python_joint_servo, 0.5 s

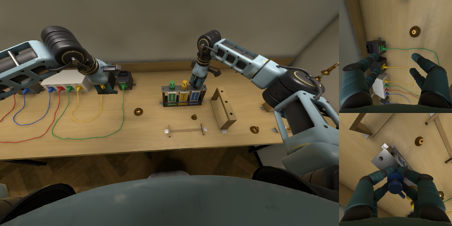R joints 79 32 -77 73 -101 93 80, 570 -189 154, 0 1 -100, -75 66 0, 5, tips 19 -10 129, 19 11 130, -19 12 130, -19 -13 130. L joints 93 61 -85 118 -106 82 -124, 513 222 250, 43 -1 -90, -90 1 -43, 66, tips 19 41 131, 19 -42 131, -19 -42 131, -19 41 131. Torso joints 735. Base. Camera 123 -5 600, 53 -4 -85, -7 -100 0
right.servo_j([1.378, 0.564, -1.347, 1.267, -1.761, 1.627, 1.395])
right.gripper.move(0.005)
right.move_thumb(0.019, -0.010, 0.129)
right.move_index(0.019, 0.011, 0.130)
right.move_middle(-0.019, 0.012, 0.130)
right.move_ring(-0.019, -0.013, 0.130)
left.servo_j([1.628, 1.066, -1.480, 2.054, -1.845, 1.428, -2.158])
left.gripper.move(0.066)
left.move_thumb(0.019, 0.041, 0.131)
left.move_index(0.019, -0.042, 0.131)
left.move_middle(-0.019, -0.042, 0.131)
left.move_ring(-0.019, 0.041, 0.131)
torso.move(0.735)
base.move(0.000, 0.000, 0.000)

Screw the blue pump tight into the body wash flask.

right.servo_j([1.341, 0.553, -1.288, 1.261, -1.804, 1.656, 2.591])
right.gripper.move(0.000)
right.move_thumb(0.019, -0.002, 0.126)
right.move_index(0.019, -0.003, 0.123)
right.move_middle(-0.019, -0.002, 0.123)
right.move_ring(-0.019, 0.003, 0.123)
left.move_thumb(0.019, 0.042, 0.132)
left.move_middle(-0.019, -0.041, 0.131)
